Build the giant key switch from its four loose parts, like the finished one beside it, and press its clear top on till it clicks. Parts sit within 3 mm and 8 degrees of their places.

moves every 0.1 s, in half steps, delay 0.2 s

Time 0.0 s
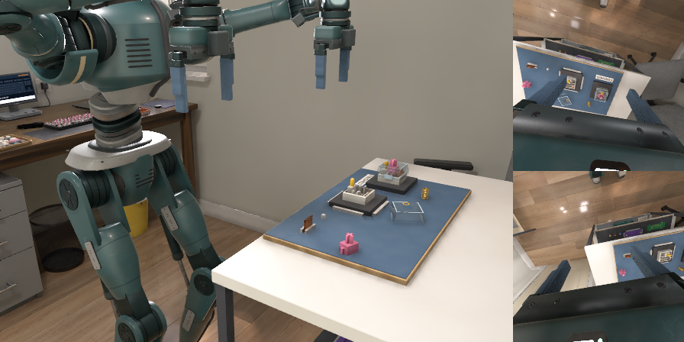C520 R478539448500600500557500582110e408494422 L545540518500600499556500583110e533497592

hold
B504502502
B513506507
B526512514
B538517520
B547522524
B553524527
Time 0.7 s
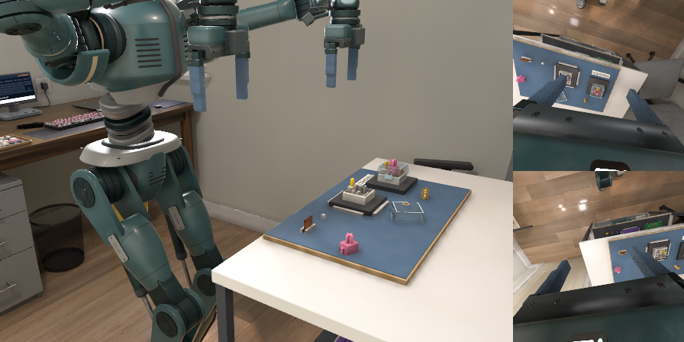C520 R488538449500600500554500584110e416494421 L553540521501600499553500585110e538497593

B555525529
B552525528
B548523526
B540519521
B530513516
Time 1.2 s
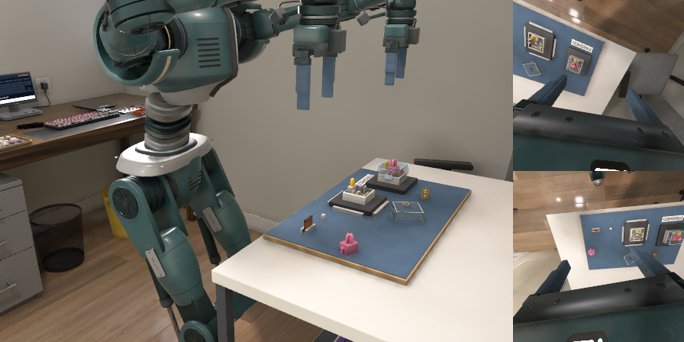C520 R530539452499600500545500589110e460494418 L587541531500600499544500590110e564497601

B517507509
hold
hold
hold
hold
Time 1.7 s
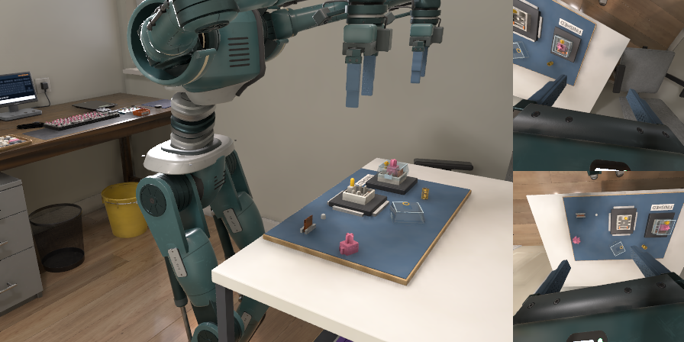C520 R546539455499600500542500591110e482494418 L600540536500600499541501591110e576497606

hold
hold
hold
R491518498500502500460
R482540494500504500460
